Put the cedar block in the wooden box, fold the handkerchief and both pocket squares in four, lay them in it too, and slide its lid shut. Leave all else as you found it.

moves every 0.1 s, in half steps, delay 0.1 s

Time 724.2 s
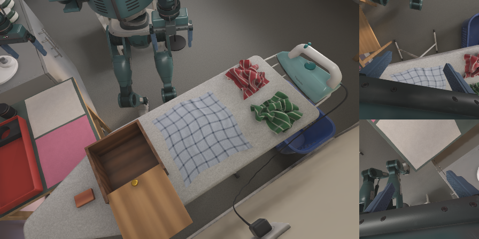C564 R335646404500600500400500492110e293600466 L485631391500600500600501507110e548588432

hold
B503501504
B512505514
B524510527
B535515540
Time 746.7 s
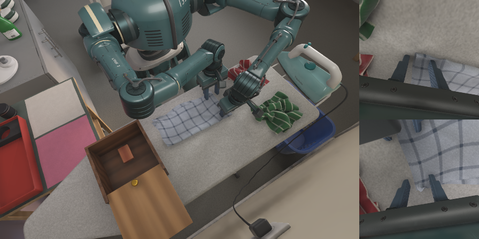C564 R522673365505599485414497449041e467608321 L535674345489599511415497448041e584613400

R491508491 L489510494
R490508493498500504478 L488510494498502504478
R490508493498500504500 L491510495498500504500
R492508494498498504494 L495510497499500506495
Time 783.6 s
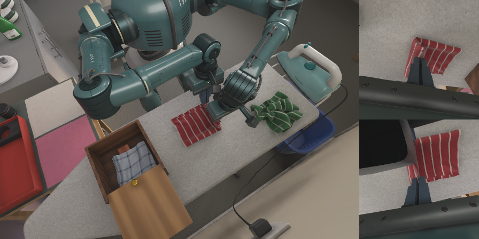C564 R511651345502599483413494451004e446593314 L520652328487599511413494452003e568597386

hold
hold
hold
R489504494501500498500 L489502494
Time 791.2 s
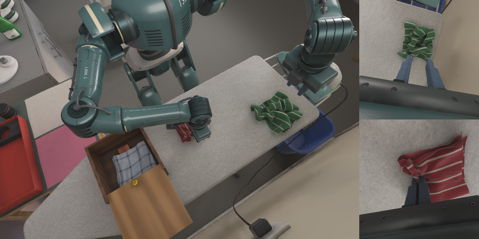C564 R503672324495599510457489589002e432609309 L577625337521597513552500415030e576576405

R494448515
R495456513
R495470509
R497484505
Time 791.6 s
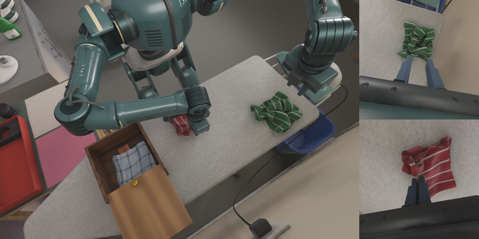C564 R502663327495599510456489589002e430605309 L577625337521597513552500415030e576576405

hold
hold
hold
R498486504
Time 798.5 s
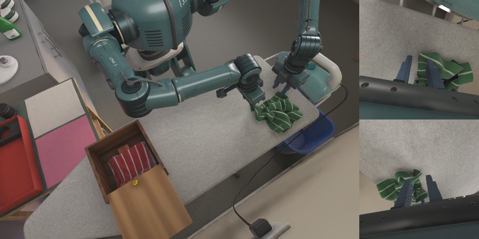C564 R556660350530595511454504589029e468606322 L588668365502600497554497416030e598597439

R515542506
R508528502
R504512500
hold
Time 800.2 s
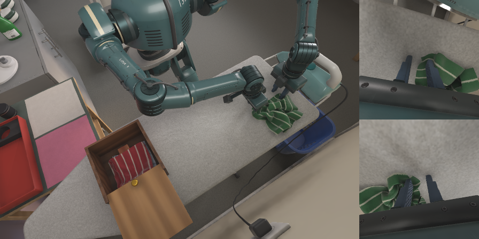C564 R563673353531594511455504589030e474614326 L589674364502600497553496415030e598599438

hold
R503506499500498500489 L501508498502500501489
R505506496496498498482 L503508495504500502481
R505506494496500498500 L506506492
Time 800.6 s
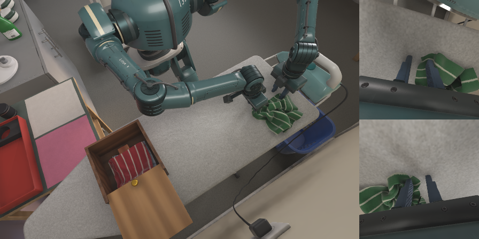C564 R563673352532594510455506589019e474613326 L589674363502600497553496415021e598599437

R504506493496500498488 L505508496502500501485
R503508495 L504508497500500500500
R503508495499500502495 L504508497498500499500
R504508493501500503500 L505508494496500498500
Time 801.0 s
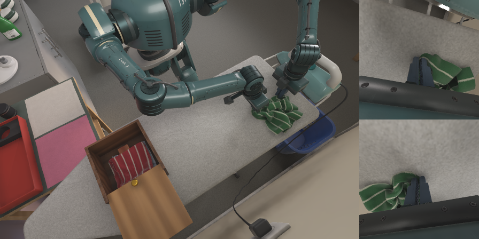C564 R564673350534594508455509589000e474613326 L590674362503600497553496415004e598599436

R503510495 L506508492495500497500
L505508496496500498495
L504508497
hold
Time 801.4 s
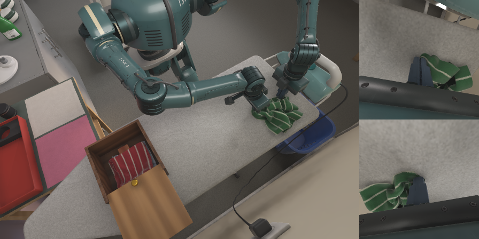C564 R564673350533594508455508589000e474613326 L590674361504600494553493415002e598600437

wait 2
R500504496500500500514
R500500496500500500527
R496492495501500503500
R491482500503500504525
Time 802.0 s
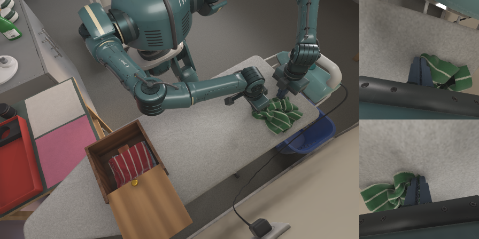C564 R564672350533594509455508589014e474613326 L590674361504600494553493415002e598600437

R487480500504500502500
R485482499504500502500
R488488498504500502500
R494492499
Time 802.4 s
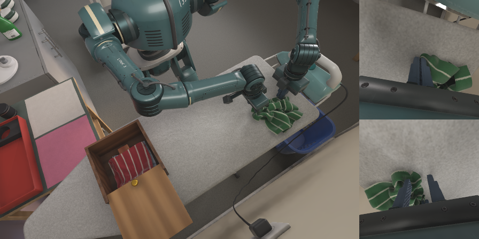C564 R561668350531594511455505589034e471611324 L590674361504600494553493415002e598600437

hold
hold
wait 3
R503502499
hold
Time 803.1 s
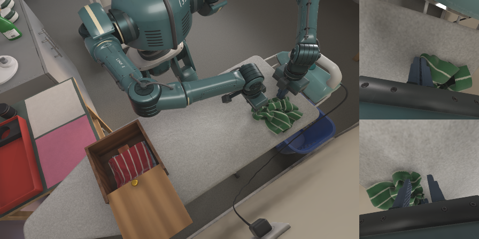C564 R560667350531594511455504589034e471611324 L590674361504600494553493415002e598600437

hold
R501502498
hold
R501502498501500503497
R501502498501490503500
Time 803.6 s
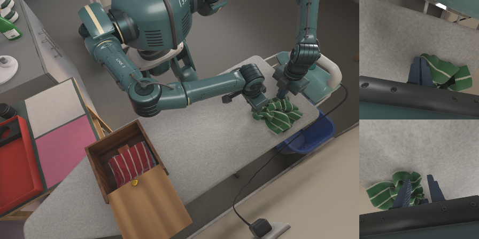C564 R560668349530595511455504589032e471611324 L590674361504600494553493415002e598600437

R503502499498476504497
R503502499495458504500
R504500497496442507500
R503502495495432509500
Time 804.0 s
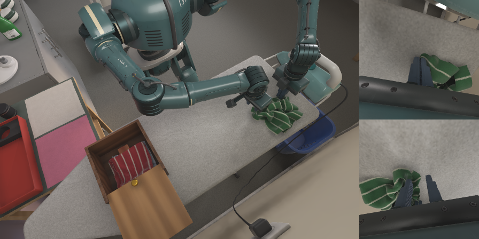C564 R561668349523596517431503572029e475612327 L590674361504600494553493415002e598600437

R502504496495430509500
R503510499496440507500
R502514501497454505500
R502516501496474503500
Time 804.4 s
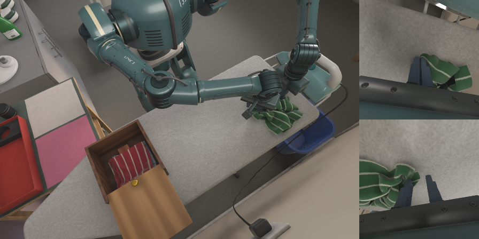C564 R561669349508597522406500535029e482614333 L590674361504600494553493415002e598600437

R504514502497490501500
R502510501
hold
hold
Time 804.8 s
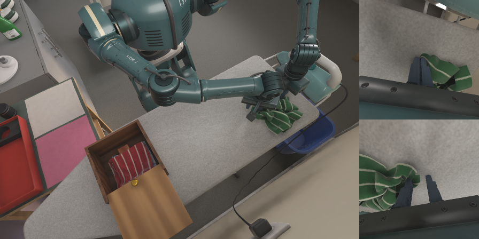C564 R561671349507597521405500531029e482615334 L590674361504600494553493415002e598600437

hold
R503502499501500498500
R503504499
R503508499
R504514502
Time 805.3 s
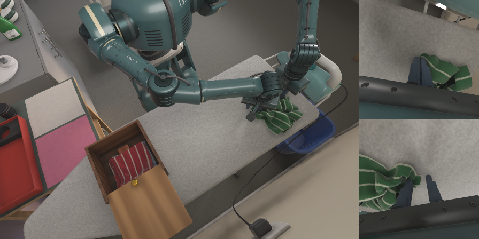C564 R562672349508597522405501531029e482616334 L590674361504600494553493415002e598600437

R503516504500498500500
hold
R500506500
hold
hold
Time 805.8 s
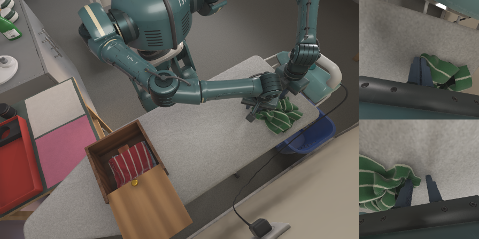C564 R562673350508597521405502530029e482616334 L590674361504600494553493415002e598600437

hold
R505506498500500500488
R508506497499500497481
R508506497499500497500
R505506498499500497492
R507506499499500497496
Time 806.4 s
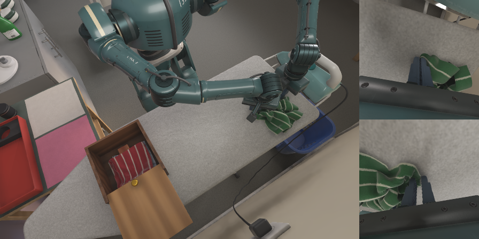C564 R563673349511597520405504530007e482616334 L590674361504600494553493415002e598600437

R507506499499500497500
R508508497499500497500
R508508497498500495500
R508508497
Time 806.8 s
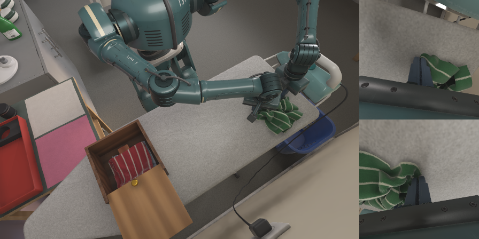C564 R564673349513597520405507530003e482616334 L590674361504600494553493415002e598600437

hold
hold
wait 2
R499498497499504502500 L501498503
R491484495498510504500 L500484504
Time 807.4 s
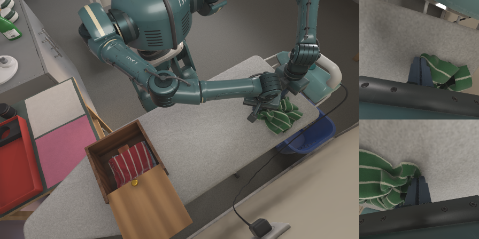C564 R565673349514597519405508530003e482616334 L590674361504600494553493415002e598599437

R479464493497516505495 L496458507502500501500
R465446493498520508500 L486438509
R446438495498524508500 L468434510501500503500e494468511
R429438494495528509500 L452438513503500504500
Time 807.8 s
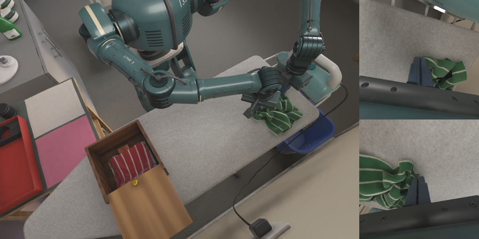C564 R559664347512598516409504542002e476609328 L588664363504600495553493415002e597595440

R411440494495528509500 L438438515504500502500
R402440494495526509500 L427440514504500502500
R397440494497526510500 L425442515
R398440496497528510500 L425442515504500502500
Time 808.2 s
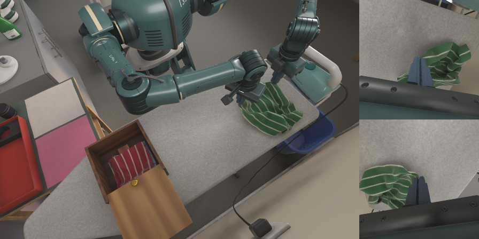C564 R539651346509599509420501560002e460599319 L574651366502600497553496415002e596589440

R400442497495528509500 L426442513
R401442495495526509500 L426442511503502504500e483462484
R405442496496524507500 L430444513e482462484
R409444497496520507500 L431446511504500502500e482460484
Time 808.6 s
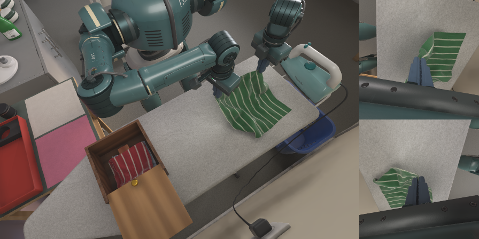C564 R518638345505600504433500575002e444590314 L558638370501600498552498415002e593581437

R413446498496518507500 L434448510
R418446498496518507500e434466501 L435448511
R428446499497516505500e443468506 L443446509501500503500
R442444499498512504500e451472508 L452446506
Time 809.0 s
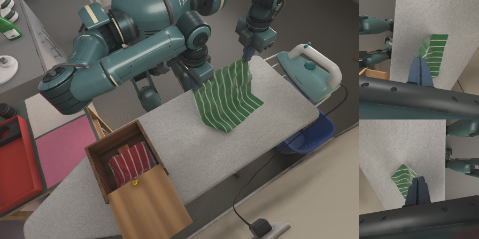C564 R499626345501600500444500583002e429583314 L544626372501600500553499415002e588573433

R460444499e466476509 L465446502
R473444500501502503500e479478509 L477446501
R482446500 L484446501
R486450502 L488450501
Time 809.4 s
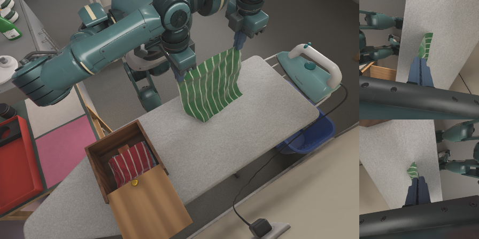C564 R490613345500600500448500585002e424578317 L536613373500600500553500415002e584567432

R488464501e490480511 L490462502
R494476499e490480511 L493476501
R496488498
L500498500
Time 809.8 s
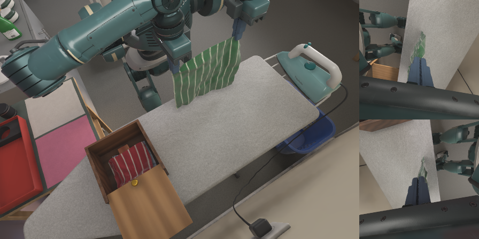C564 R489607345500600500448500585002e422574319 L535607373500600500553500415002e582565431

hold
hold
hold
hold
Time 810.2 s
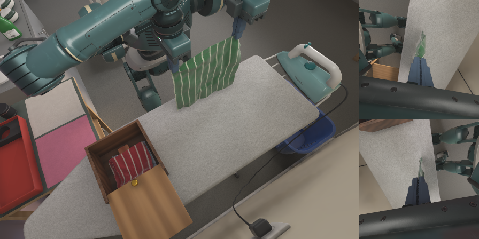C564 R489607345500600500448500585002e422574319 L535607373500600500553500415002e582565431

R500500500
hold
hold
R498500499
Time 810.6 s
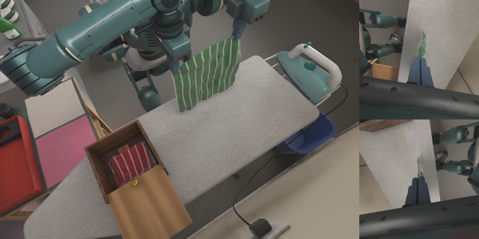C564 R489607345500600500448500585002e422574319 L535607373500600500553500415002e582565431

R496500498 L504500502
R495500497 L505500503
R495500497 L505500503
R502500501 L498500499
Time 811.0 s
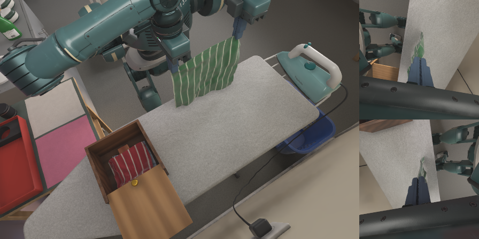C564 R488607345500600500448500585002e421575318 L535607374499600500553500415002e582565432

L498500499
hold
hold
hold
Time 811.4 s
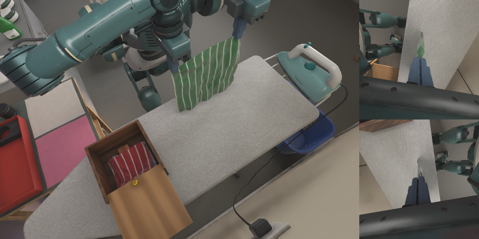C564 R488607345500600500448500585002e422575318 L535607374500600500553500415002e582565432

hold
R504508493 L504506493
R508516484 L510516485
R516528474500502500500 L517528473
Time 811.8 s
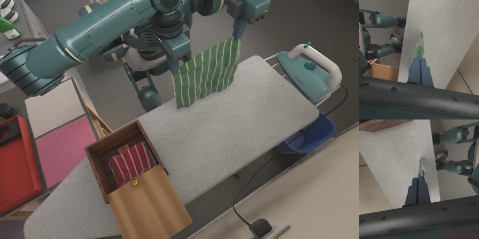C564 R489608344500600500448500585002e422576318 L536608373500600500553500415002e582566431

R523538465 L521536464501502498500
R527544458 L525542457
R530548452 L530546452
R532550447 L532548447e504520471
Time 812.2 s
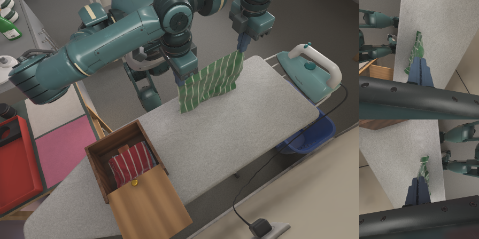C564 R494616336500600501448499586002e425581315 L540616364500600500552500414002e584571425

R535552442498500499500 L536550444e501520469
R537552438 L538552441e501524464
R538552436 L540552437e500528462
R538552436 L540552437500500500500e496528460
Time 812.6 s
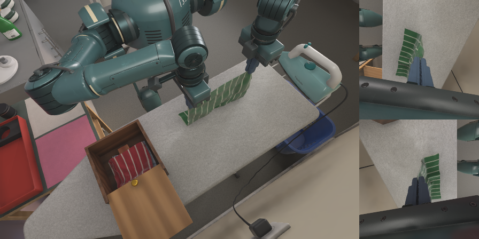C564 R502627323500600500448500586002e430587313 L548627351500600500552500414002e584576417

R538554436 L540552437e494530459
R538554436 L540552437e493530458
R537552438 L540552437e489532456
R534550439497500501500 L538550441e486532457
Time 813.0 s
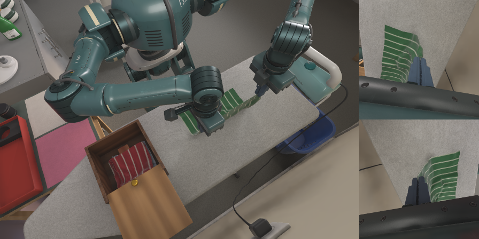C564 R510639310500600501448500586002e437594312 L556639338500600501552501415002e582583407

R532546442 L535546446
R525536457 L528534458
R515522472 L519522472
R507508486 L509508487
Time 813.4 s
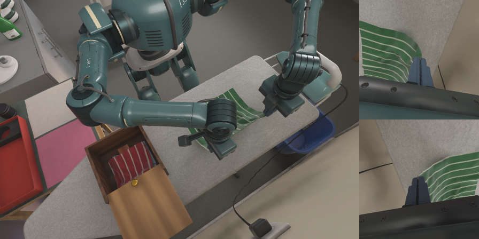C564 R517648299500600500448500586002e443598312 L563648327500600501552501415002e579589400

hold
hold
hold
hold
R493502510 L496502512
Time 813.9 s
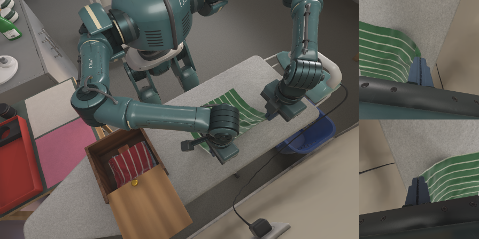C564 R518648298500600500448500585002e444599312 L563649326500600500552500414002e579589400

R485506524500502500500 L487506525500502500500
R472512544498502499500 L475510543498502499500
R464516560498502499500 L466514557e523486539
R459520569498502499500 L461520565498502499500
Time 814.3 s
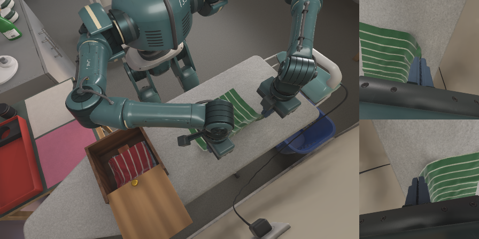C564 R513651306501600499449502586002e437599311 L559651334501600499551499414002e583588405

R458524571498504499500 L461522565498502499500
R460530567e468500497 L460528563498502499500
R462532564500502500500 L462532559
R465532563498502499500 L466534557498502499500e512500524
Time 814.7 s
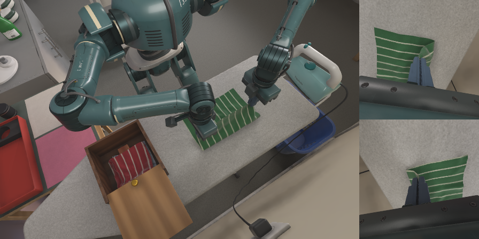C564 R505657319502600497450503587002e429600310 L552656346502600497550497413002e587587413

R466534561 L467534555e509500518
R469534554500502500500 L470532550e509504514
R472532549500502500500 L472534544500502500500e507510508
R476530542 L476532537e504508505
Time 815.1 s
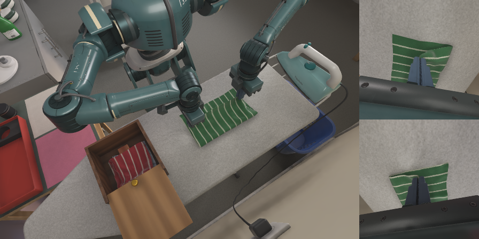C564 R498664331502600496452505587002e426602309 L545664357502600496549496413002e589588416

R480528535 L481530533e504506505
R482524531 L482528529
R483522527 L484526526
R489516521500502500500 L488520519498502499500
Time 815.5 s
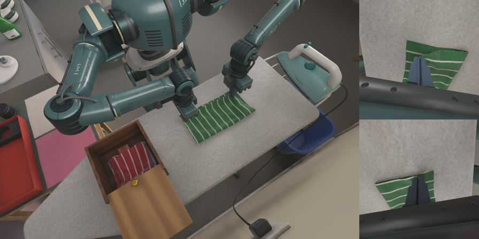C564 R493670339502600496452505587002e426604309 L540671365502600496549495413002e590590416

R494512512 L492512511
R496506507 L497506505
L499502502
hold
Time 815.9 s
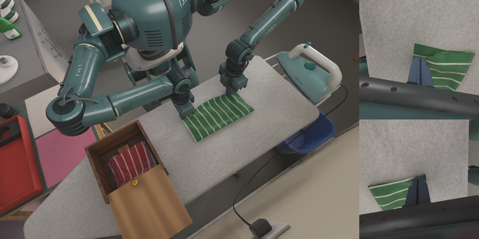C564 R492672341502600496452505588002e426605309 L539673366503600495548495412002e590591416

hold
R501496498498500499523 L500498500500500500522
R500494500 L500494500
R500494500 L500492500
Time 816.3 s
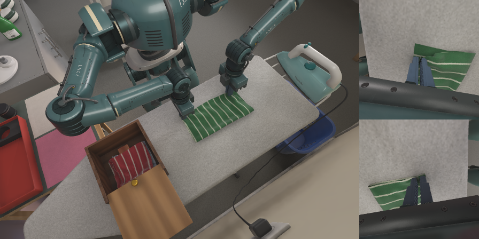C564 R492671341502600495452506588016e426605309 L539672367503600495548495412014e590590417

R500494500 L500492500
R500488500 L500490500
R500482500 L501484498500502500506
R500474500 L505474494502514501500
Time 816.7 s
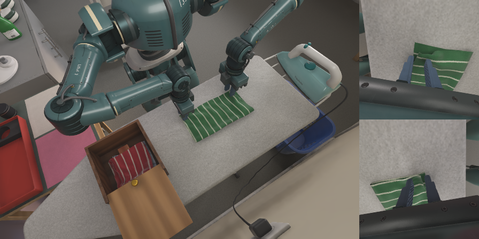C564 R492669341502600495452506588025e425603309 L539670366503600495547495412030e590589417

R501468498 L511468488504530502504
R500476500 L520476479507552504500
R504490502500496500505 L528488472509570505504e503506499
R518498509500484500500 L530496468507580508500e501514494
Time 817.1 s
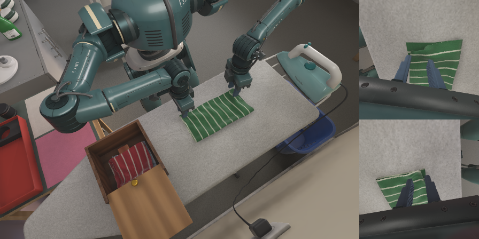C564 R493664341502600495451506587030e425601309 L543665362499600499513499401038e591589418

R537498519497468501504 L531500467507584508500e503520490
R564498533495446502500 L531500467506586510500e501524485
R584498542494428503504 L531500467505588512500e499524481
R594500549493418505500 L533500468505586512500e497522480
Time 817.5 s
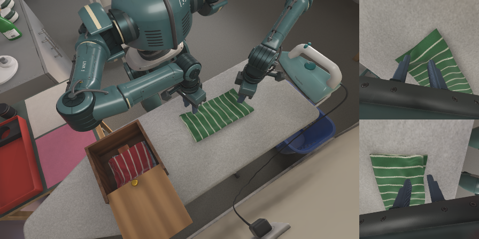C564 R505664348503600493422507563038e441600311 L550664355493600506451502413038e591594415

R597498551491414504500 L530502468503580511503e495520479
R599498552491412504500 L522512475502566510500e496522482
R599498552490412506500 L515522485500548509500e497520485
R597500551490414506500 L508524493500526504500
